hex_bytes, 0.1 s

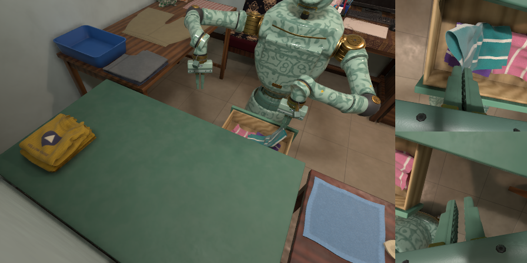R 34 651 831, 4 97 -26, -100 4 -2, 10. L 422 721 652, -4 100 -8, -88 0 48, 2. Base. Camera 1541, 3 77 64, 100 -3 0

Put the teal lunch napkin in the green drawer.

800800800800800800E7C7FE7B7846800800800FFF800800800
